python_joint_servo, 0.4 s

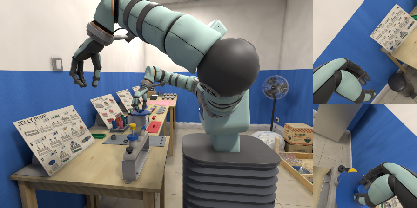R joints 99 51 -67 124 100 -78 72, 391 12 292, 0 0 -100, 64 77 0, 17, tips 13 23 105, 18 53 106, 4 53 105. L joints 73 103 -29 105 133 -102 55, 435 389 446, 1 0 -100, -100 9 -1, 20, tips 12 -23 104, 17 -56 106, 3 -55 105. Torso joints 255. Base. Camera 190 802 467, 15 -97 -18, -99 -15 -2
right.servo_j([1.733, 0.897, -1.164, 2.164, 1.749, -1.369, 1.255])
right.gripper.move(0.017)
right.move_thumb(0.013, 0.023, 0.105)
right.move_index(0.018, 0.053, 0.106)
right.move_middle(0.004, 0.053, 0.105)
left.servo_j([1.277, 1.801, -0.513, 1.826, 2.314, -1.787, 0.967])
left.gripper.move(0.020)
left.move_thumb(0.012, -0.023, 0.104)
left.move_index(0.017, -0.056, 0.106)
left.move_middle(0.003, -0.055, 0.105)
torso.move(0.255)
base.move(0.000, 0.000, 0.000)

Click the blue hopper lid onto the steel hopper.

right.gripper.move(0.000)
right.move_thumb(0.013, 0.033, 0.102)
right.move_index(0.018, 0.047, 0.103)
right.move_middle(0.004, 0.051, 0.104)
left.move_middle(0.003, -0.056, 0.105)
